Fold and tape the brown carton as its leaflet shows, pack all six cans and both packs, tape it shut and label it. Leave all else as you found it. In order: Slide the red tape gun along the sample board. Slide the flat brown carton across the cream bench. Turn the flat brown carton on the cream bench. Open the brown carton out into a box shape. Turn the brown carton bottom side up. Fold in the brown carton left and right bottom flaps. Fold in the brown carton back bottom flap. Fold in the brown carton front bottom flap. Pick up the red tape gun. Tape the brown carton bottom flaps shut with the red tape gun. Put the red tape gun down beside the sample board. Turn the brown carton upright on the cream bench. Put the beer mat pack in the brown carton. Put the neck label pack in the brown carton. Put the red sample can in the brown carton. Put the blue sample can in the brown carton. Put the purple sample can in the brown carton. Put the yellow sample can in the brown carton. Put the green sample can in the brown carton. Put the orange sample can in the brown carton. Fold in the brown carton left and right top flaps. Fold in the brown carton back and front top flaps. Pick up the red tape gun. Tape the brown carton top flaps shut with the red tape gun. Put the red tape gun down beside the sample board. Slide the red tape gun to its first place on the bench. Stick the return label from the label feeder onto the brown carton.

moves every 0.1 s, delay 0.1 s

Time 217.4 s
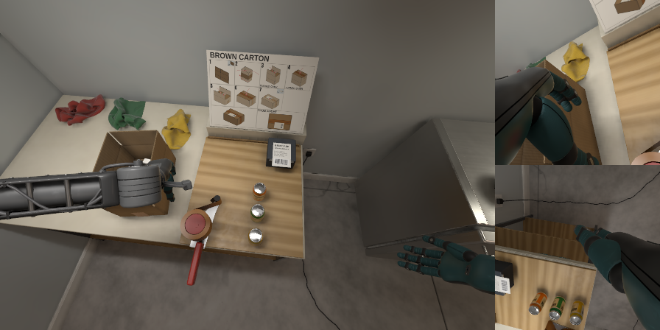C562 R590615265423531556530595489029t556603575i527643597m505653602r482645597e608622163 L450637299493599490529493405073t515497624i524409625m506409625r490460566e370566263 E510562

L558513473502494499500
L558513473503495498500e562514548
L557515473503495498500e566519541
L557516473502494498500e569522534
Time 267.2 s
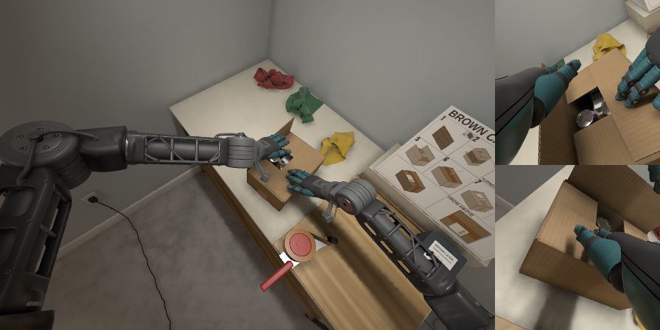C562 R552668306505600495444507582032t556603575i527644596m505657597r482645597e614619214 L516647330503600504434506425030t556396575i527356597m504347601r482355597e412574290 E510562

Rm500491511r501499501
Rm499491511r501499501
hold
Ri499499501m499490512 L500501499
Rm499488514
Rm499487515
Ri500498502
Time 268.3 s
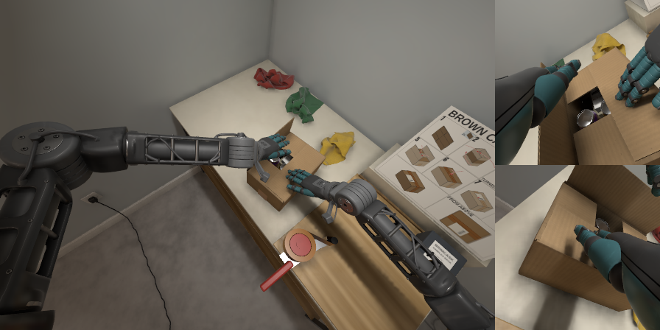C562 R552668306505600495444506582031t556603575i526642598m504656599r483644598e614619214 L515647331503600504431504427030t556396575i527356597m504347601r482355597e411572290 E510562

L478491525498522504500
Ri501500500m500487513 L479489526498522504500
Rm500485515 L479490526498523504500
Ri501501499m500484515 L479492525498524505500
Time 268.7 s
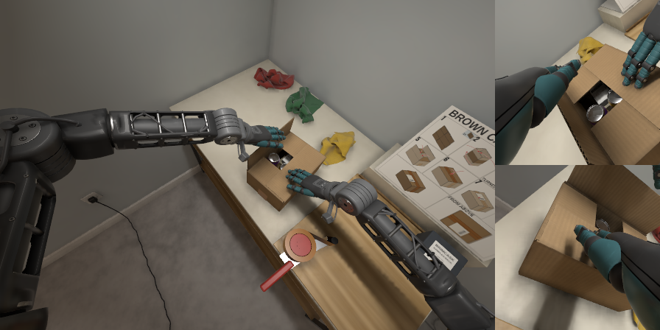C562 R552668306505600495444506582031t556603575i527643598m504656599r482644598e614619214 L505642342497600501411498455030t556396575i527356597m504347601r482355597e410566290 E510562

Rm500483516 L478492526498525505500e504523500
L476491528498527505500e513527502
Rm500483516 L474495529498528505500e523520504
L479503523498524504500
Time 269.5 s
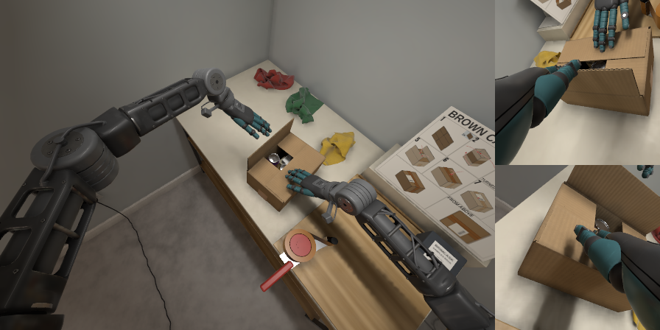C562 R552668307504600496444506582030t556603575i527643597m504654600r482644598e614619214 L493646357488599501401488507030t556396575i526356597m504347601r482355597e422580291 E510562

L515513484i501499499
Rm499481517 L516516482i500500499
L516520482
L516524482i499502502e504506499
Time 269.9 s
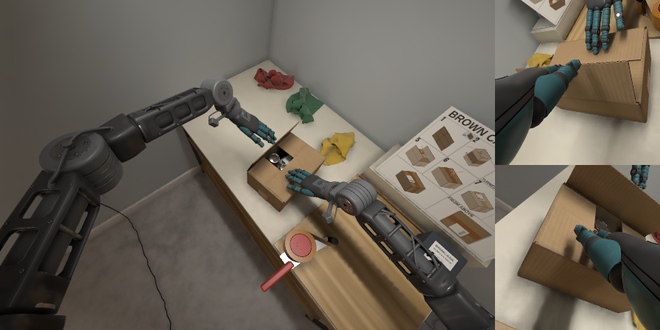C562 R552668307504600496444506582030t556603575i527643597m504654601r482644598e614619214 L499650351490599501401490507031t556396575i528353592m504347601r482355597e422582291 E510562

L515528483i498503504e507507499
Rm500482517 L513532484e509509499
L511534485m500501501e510511498
L510531487i500502501m501501502
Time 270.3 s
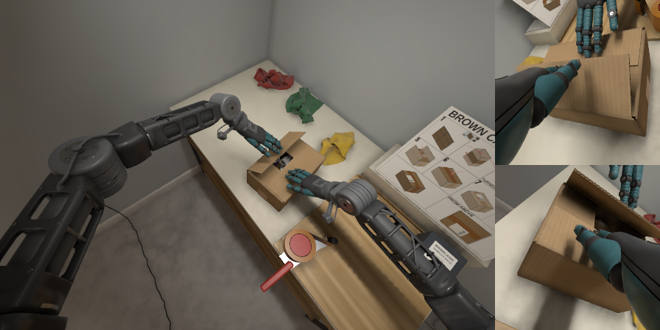C562 R552667307504600496443506582030t556603575i527643597m504654602r482644598e614619214 L504660346490600501401490507031t556396575i526356597m504344599r482355597e424586290 E510562

L506525491i500502501
Rm499482516 L500507497i500501499m501502503
L496489500501500502500i500500498m501503504
L493477501500500499500i501498496
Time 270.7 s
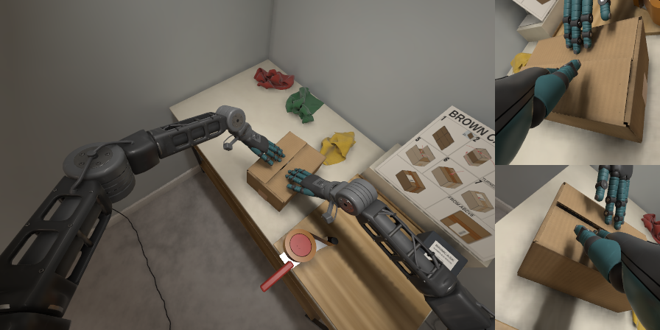C562 R552667307504600496444506582030t556603575i527643597m505654601r482644598e614619214 L506664345490599501401490507029t556396575i526359600m504344599r482355597e425587290 E510562

Rm499481516 L492477498499500496500i501497495
Rm499481516 L494486489499501490500i502496493m502503503
L498497479499501484500i502495492m502503502e466510490
L500507471498500481500i502495491m501501501
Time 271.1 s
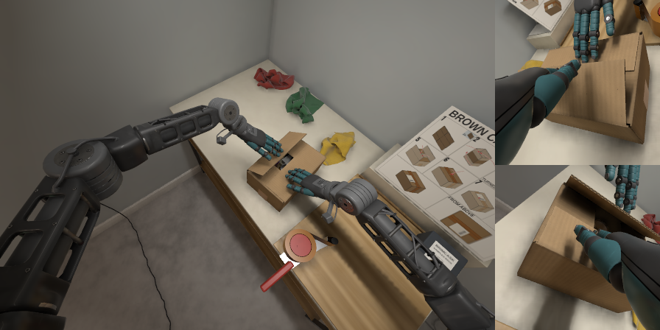C562 R552667307504600496443506582030t556603575i527643597m504653602r482644598e614619214 L504656343500600501400500507028t556396575i526358599m505348604r482355597e414588288 E510562

Rm500481517 L502512469498500481500i502495491
Rm500481517 L503514472498500484500i500497496m501499499
L503513477499500488500i500499499m500499499
L503515485r501500500
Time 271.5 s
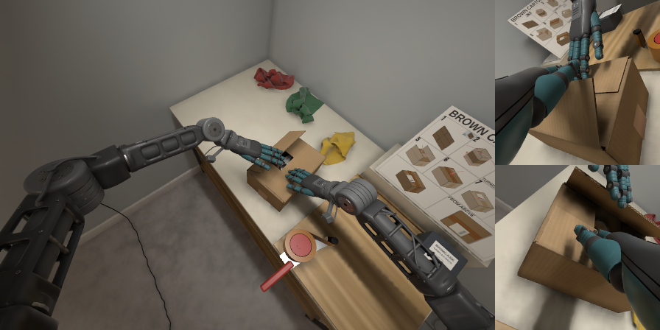C562 R552667307504600496444506582030t556603575i527643597m504654601r482644598e614619214 L505660332524597499403524507030t556396575i527354594m505348604r482354597e404597281 E510562

L503518492m499499499r501501501
L503522495499500500500r500501501
L503527495499500500500e509511498
Rm499480518 L501529495
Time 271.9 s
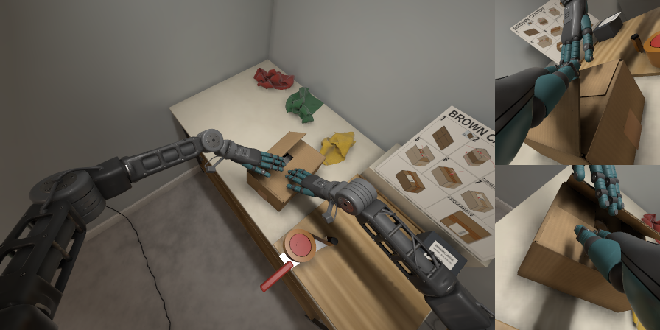C562 R552667307504600496443506582030t556603575i527643597m505654601r482644598e614619214 L507666329528596498404529507030t556396575i527354594m504347602r485352594e406602280 E510562

L500529496r497504503
L499527497r496504504
L499525498r495505504
L498521498r495506505
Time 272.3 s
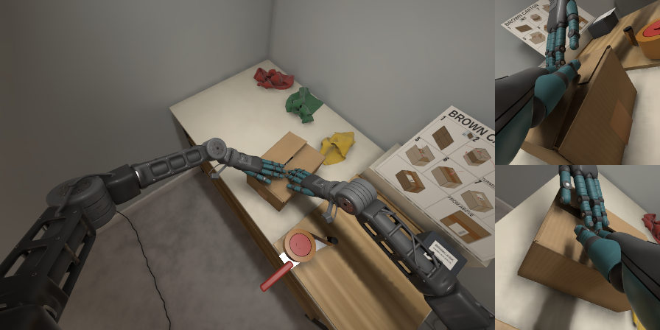C562 R552667307504600496443506582030t556603575i527643597m504654601r482644598e614619214 L509677328529596499405529508032t556396575i527354594m504345600r485352593e410607278 E510562

Rm499479519 L498519498r494504503
L498515498i500501502m500504505r494505504
L497513498m501504505r493506506
Rm499480517 Li500504505r493507507
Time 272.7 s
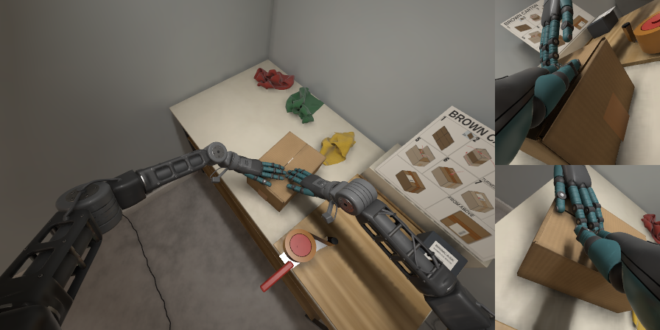C562 R552667307504600496443506582030t556603575i527643597m504653602r482644598e614619214 L509679328532595499406532508034t556396574i527351590m504341594r482351591e410609277 E510562

Rm499481517 Li499505506m500508510r495507508
R503509494 Lt499500501i499506507m500509512r496508509
R503500493m499481516 Li499506507m500510513
R501490492493501497500m499482516 Lt499501501i499509510m500510512r497508509
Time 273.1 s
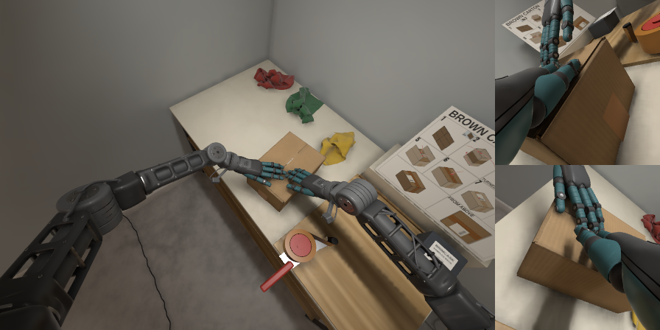C562 R552667307504600496443506582030t556603575i527643597m504653603r482644598e614619214 L510679328533594499406533508034t556396574i527352591m504341595r481352592e410610277 E510562

R497480486493501497500m500482515 Li499509510m500512513r497508510
R491476478493501496500m501488509 Li499509511m500512513r497508510
R483478467493500496500 Lt501500500i499510511m500512513r497508509
R476483458493500495500m500512490 Lr498508509
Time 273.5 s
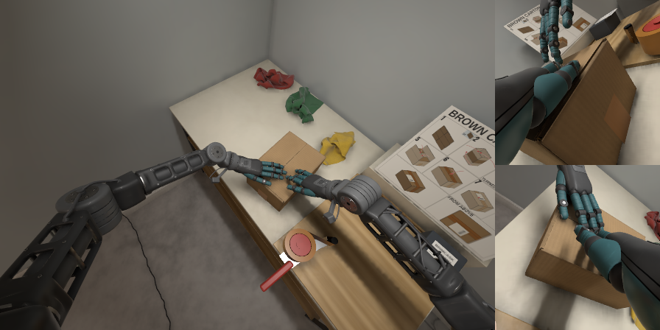C562 R550659300508599489444513582021t556603575i527643597m504635618r482644598e615617215 L510678328534594499406534508032t555397575i527354594m504344598r481354595e410610277 E510562

R472489451491499494500m500518485 Lm500512512r498508509
R470492448490499494500m500516486 Lm500512513r498508509
R470496447490499493500t500501499 Li498508509m500512513r498509509
R470499446489499493500 Li498509509r499508509
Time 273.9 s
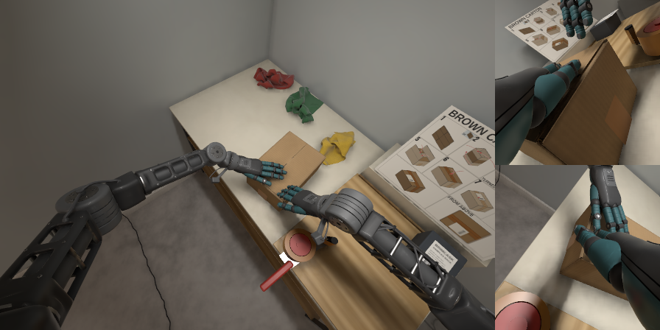C562 R539654280516596478445527579029t556603575i527643597m504652604r482644598e613619215 L510678328534594499406534508031t556396575i527356595m505345599r481355597e410610276 E510562

R469502446488499492500 Li498509510m500513513
R470504447488499492500 Lr499508509
R470507447488498492500t501500500 Li498509510m500514513r499508508
R471512447487498492500e476513513 Lm500514513r499508508
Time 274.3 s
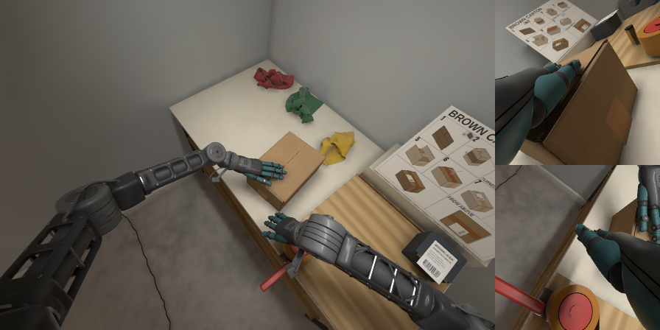C562 R527656255528588462449547572029t556604574i527643597m504653602r482644598e604626219 L510678328535594499406535508030t556396575i527356596m505346601r482355598e410610276 E510562

R472518450488498492500e481504520 Lm500514513r499508508
R476524456489499492500e486498524 Lm500514513
R482528466490499493500t498500501e488498519 Li498508508m500514514r499507507
R487528476492500495500e489503508
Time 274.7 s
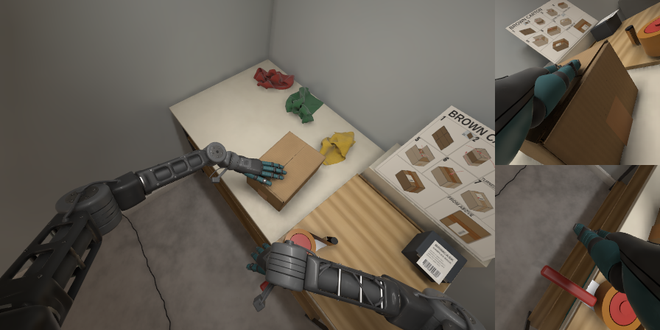C562 R518664237539577450454563562030t558603574i527643597m504653602r482644598e598627227 L510678328535594499407535508030t556396575i527356597m505346601r482356598e410610276 E510562

R493518487495500498500 Lm499514514r500507507
R497507494t499501500 Li497509508
hold
R499500499500500500500 Li497509509m499515514
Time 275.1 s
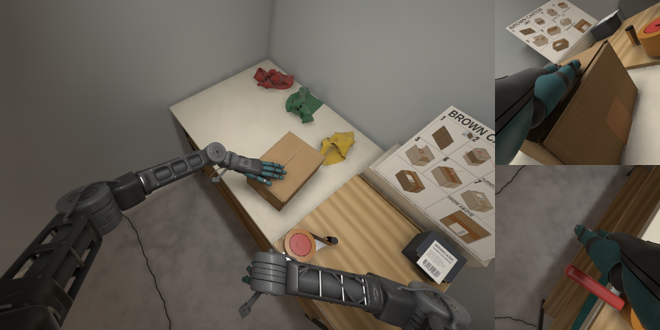C562 R516669234541574447455567559029t556604575i527643597m504653602r482644598e596628227 L510678328535594499407535508030t556396575i527357597m505346601r482356598e410610276 E510562

Rt501500500 Li497509509r500507506
R499500499t499501500 Li497510510r500506506
Li497509509m499515514
Rt501500500 Lr500507507
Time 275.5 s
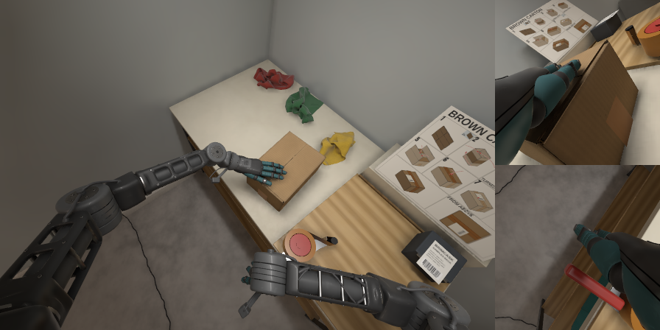C562 R516669234541574447455567559030t556604574i527643597m504653602r482644598e596628227 L510678328535594499407535508029t556396575i527357597m505346601r482356598e410610276 E510562

Rt499500500 Lr500506506
R499500498
hold
hold
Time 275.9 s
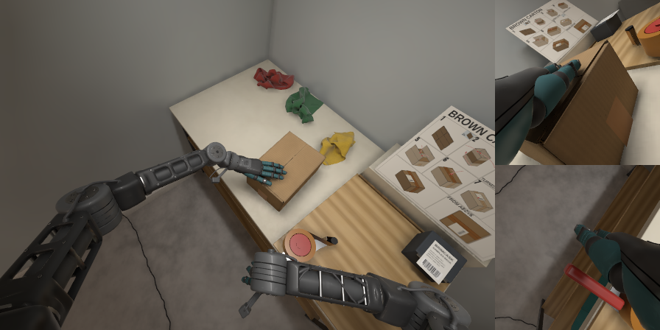C562 R516669233541574447455567559030t555604574i527643597m504653602r482644598e596628227 L510678328535594499407535508029t556396575i527357597m505346601r482356598e410610276 E510562

hold
Ri499497503 Lm499516515
Rt502499501i498482513m500490508r501497503 Lr501505506
Rt506496502i497458515m501466517r502479514
Rt507494504i497449506m501444512r504455515
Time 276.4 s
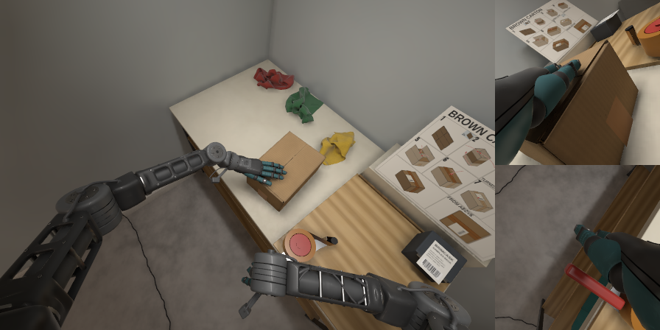C562 R516669233541574447455567559005t559602576i525612613m505630617r483631608e596628227 L510678328535594499407535508030t556396575i527357597m505346601r482356598e410610276 E510562

Rt506495503i498458495m501447501r504444505 Li497508509r501505505
Rt505496502i499479494r502458494
Ri500492497r501478492
Rt501498501i500497499m500494497 Li497508508
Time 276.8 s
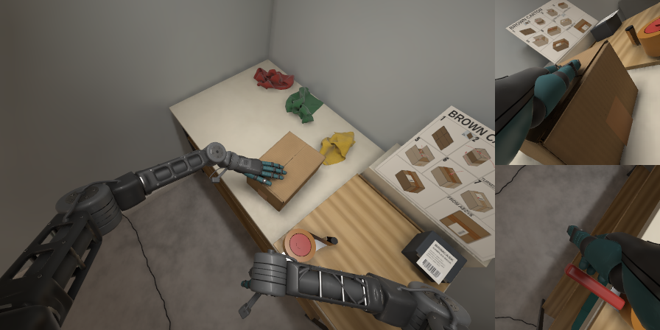C562 R516669233541574447455567559000t564597578i523582606m505588613r486581606e596628227 L510678328535594499407535508030t556396575i527356597m505346601r482356598e410610276 E510562

Rt500499501 Li497507508
R497506500t500499501i500499499 Lm499517515
R495514501
R493524503 Li496509509m498517516
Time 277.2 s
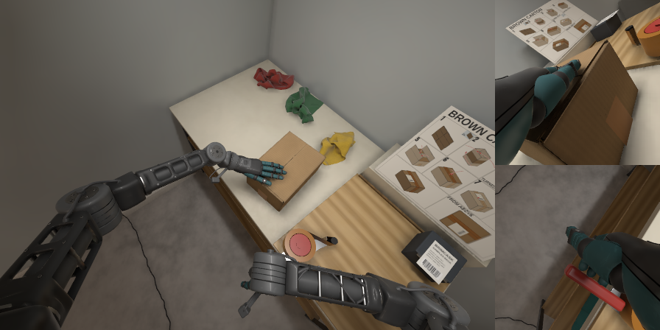C562 R515671234541574447455567559000t564596579i523580605m505584611r487578606e595628227 L510678328535594499407535508030t556396575i527356597m505346601r482356598e410610276 E510562

R492531505500501500500 Li496508508r500504505
R491534505 Lm498517516
R492532504500501501500 Li497507507
R496528501 Li497507507r501503504
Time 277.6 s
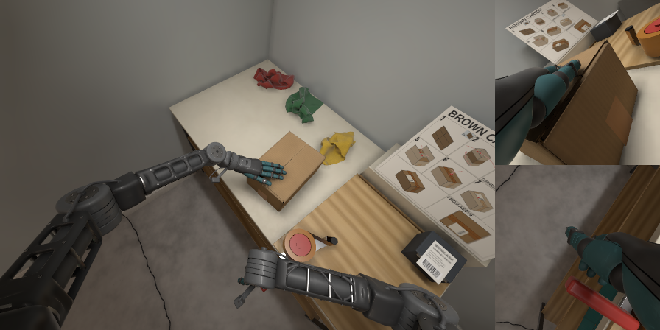C562 R512685236540574446456567559000t565596580i523580605m505584611r487578606e592631225 L510678328535594499407535508030t556396575i526356597m504346601r482355598e410610276 E510562

R501524496 Lm499518516
R505519490 Li497508508r501504504
R509514486 Li497509508
R511511484 Lm499519517
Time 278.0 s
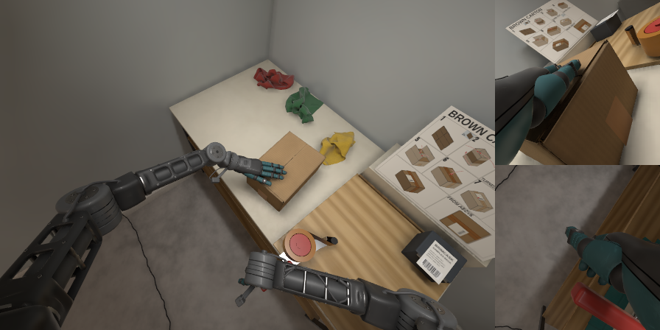C562 R514692233540574446456567560000t565596580i523580605m505584611r487578606e593632222 L510678328535594499407535508030t556396575i526357597m504346601r482355598e410610276 E510562

R512509483 Lr501504503
R511507484 Lr501504504
R510506486
R509505490 Lr501504504
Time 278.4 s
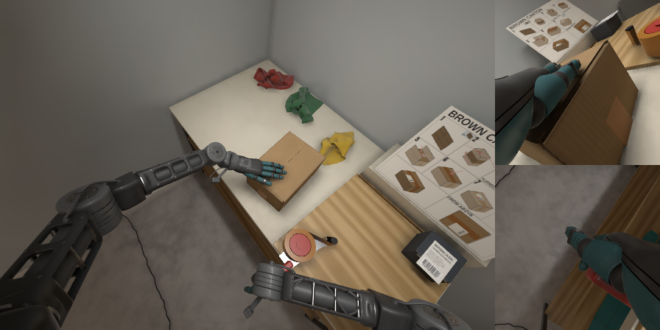C562 R519695228540574446455567560000t565596580i523580605m505584611r487578606e598631217 L510678328535594499407535508029t556396575i526357597m504346601r482356598e410610276 E510562

R509503494
R508502498
R506502501 Lr501505505
R504501502 Li498508508m498519517
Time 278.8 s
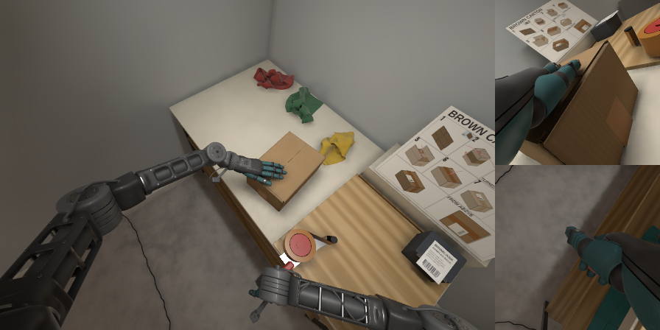C562 R522696227540574446455567560000t565595580i523580605m505584611r487578606e601629216 L510678328535594499407535508029t556396575i526357597m504346601r482356598e410610276 E510562

Lr501505506
Li498508509
hold
Ri499487493m500486492r501486492 Lm498520517r501504504
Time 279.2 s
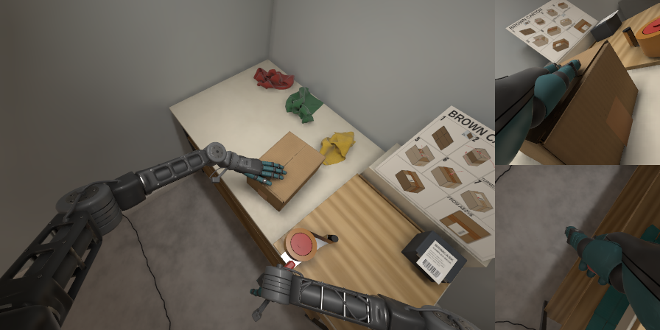C562 R523696227540575447455567560000t565595580i523580605m505584611r487578606e602629216 L510678328535594499407535508030t556396575i527357597m504346601r482356598e410610276 E510562

hold
Ri500488492m500487492r501487492
Ri500490491m500489490r500490490
Ri500491490m500490490r500491490
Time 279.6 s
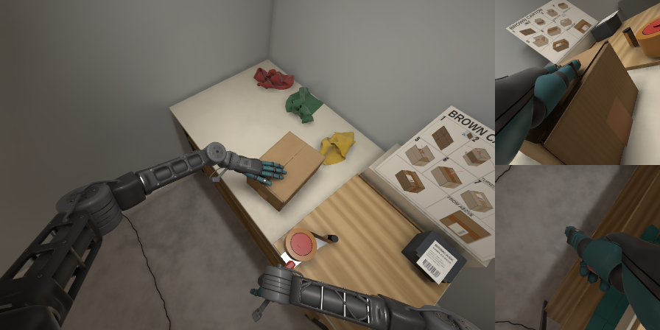C562 R523696227540575447455567560000t565595580i523565595m505567601r488561595e602629216 L510678328535594499407535508029t556396575i527357597m504347602r482356598e410610276 E510562

Ri500492490m500491489r500492489
Ri500494490m500493489r500494489
Ri500500501m500493489r500494489
Ri500502503m500493488r500499500
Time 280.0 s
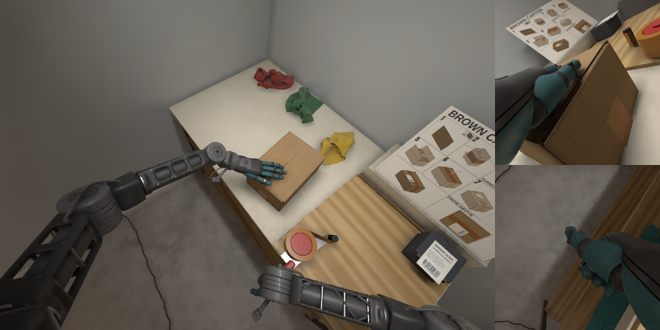C562 R523696227540574446456567560000t565595580i522557587m505555584r488552580e602629216 L510678328535594499407535508029t556396575i527357597m504347602r482356598e410610276 E510562

Ri500500499m500498498r500500499
Ri500499498m500500499r500500499 Li498508508
Rm500500499r500499498 Lr501503504
Ri500498497r500499498
Rm500499497r500499497 Li498507507
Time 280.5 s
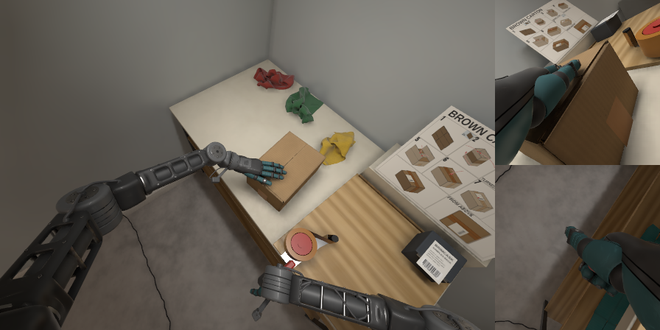C562 R523696227540574446455567559000t565595580i522557587m505553582r488552580e602629216 L510678328535594499407535508029t556396575i527357597m504347602r482356598e410610276 E510562

Ri500498496m500499497
Ri500498496m500499497r500499497 Lr501503503
Rm500499496r500499497
Ri500498497 Lm498519517
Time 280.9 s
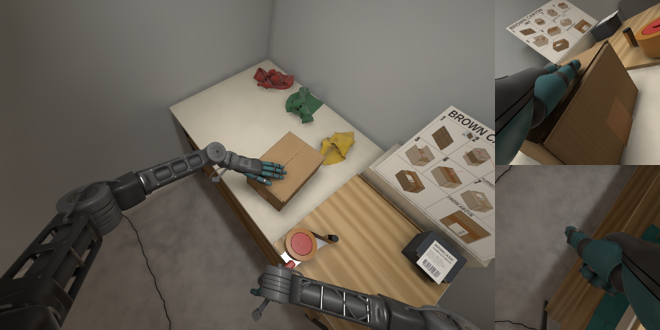C562 R523696227540574446455567559000t565595580i522554583m505551579r488551579e602629216 L510678328535594499407535508029t556396575i527357597m504347602r482356598e410610276 E510562

Ri500498497m500499496r500499497
Ri500498497 Lr501502503
Ri500498497m500499496r500499497
Ri500498497 Lm498520518
Ri500498497m500499496r500499497 Lr501505505
